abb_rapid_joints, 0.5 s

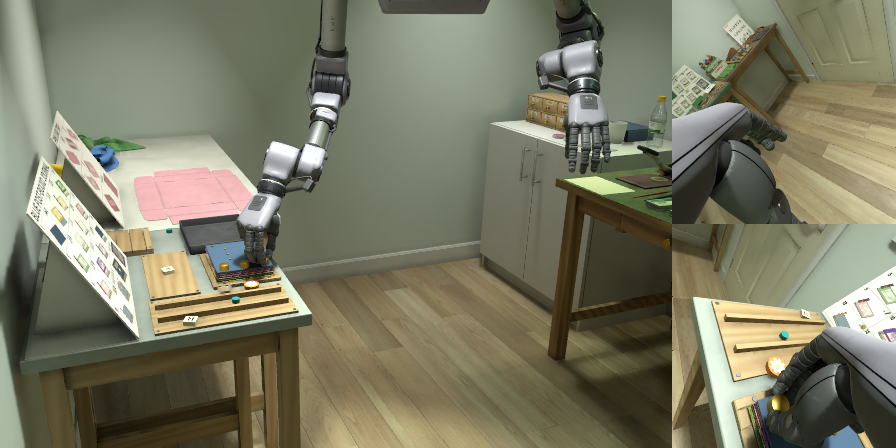R joints -20 5 88 -13 -34 30, 333 -334 45, -1 2 -100, 95 -31 -1, 13, tips 15 33 124, 22 61 125, 5 61 125, -12 43 56, -28 40 51. L joints -55 25 143 -1 -51 26, 217 314 266, 0 0 -100, -100 0 0, 96, tips 15 12 123, 26 -105 124, 5 -106 125, -16 -106 122, -40 -102 103. Torso joints 784. Base. Camera 1615 54 595, -93 -16 -33, -17 98 0
T_ROB_R: MoveAbsJ [-20.4,5.5,87.9,-12.6,-33.8,30.4], vmax, fine, tool0;
T_ROB_R: g_MoveTo 13.0;
T_ROB_R: Set_thumb [15.0,32.8,123.7];
T_ROB_R: Set_index [21.7,61.0,125.4];
T_ROB_R: Set_middle [5.0,60.5,124.7];
T_ROB_R: Set_ring [-11.8,43.3,55.6];
T_ROB_R: Set_little [-27.6,39.7,51.1];
T_ROB_L: MoveAbsJ [-55.5,25.5,143.2,-1.4,-50.9,26.3], vmax, fine, tool0;
T_ROB_L: g_MoveTo 96.0;
T_ROB_L: Set_thumb [15.0,12.0,123.1];
T_ROB_L: Set_index [25.9,-105.4,124.4];
T_ROB_L: Set_middle [5.0,-106.2,125.3];
T_ROB_L: Set_ring [-16.1,-106.3,121.7];
T_ROB_L: Set_little [-39.7,-102.0,103.2];
Set_torso [784.1];
Set_base [0.0,0.0,0.0];

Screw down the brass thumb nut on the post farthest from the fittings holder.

T_ROB_R: MoveAbsJ [-10.0,-4.3,75.7,-45.5,-63.9,96.7], vmax, fine, tool0;
T_ROB_R: g_MoveTo 0.0;
T_ROB_R: Set_thumb [16.7,44.7,120.8];
T_ROB_R: Set_index [20.7,54.1,123.2];
T_ROB_R: Set_middle [5.0,55.1,122.6];
T_ROB_R: Set_ring [-11.6,43.4,55.6];
T_ROB_R: Set_little [-27.3,39.2,51.7];
T_ROB_L: MoveAbsJ [-55.4,25.4,143.2,-1.3,-51.0,26.2], vmax, fine, tool0;
Set_base [0.0,0.1,0.0];
